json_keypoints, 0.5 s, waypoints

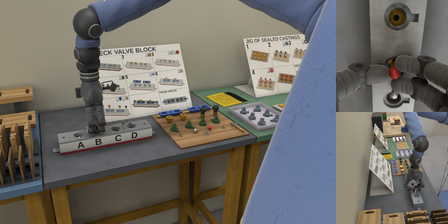R 780 91 57, 0 -1 -100, -91 41 0, 4, tips 0 -15 158, 15 13 160, -15 9 160. Camera -52 579 520, 65 -65 -39, -71 -70 0
{"arm": {"points": [780.4, 91.4, 176.8, 791.0, 85.7, 56.8, 769.4, 95.4, 56.8], "thumb": [0.0, -15.0, 158.2], "index": [15.2, 12.9, 159.9], "middle": [-15.2, 9.3, 160.0]}}

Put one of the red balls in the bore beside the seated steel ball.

{"arm": {"points": [779.4, 90.9, 171.0, 790.2, 86.8, 51.1, 770.8, 94.9, 50.9], "thumb": [0.0, -14.0, 158.2], "index": [15.2, 9.4, 158.1], "middle": [-15.2, 9.2, 160.1]}}
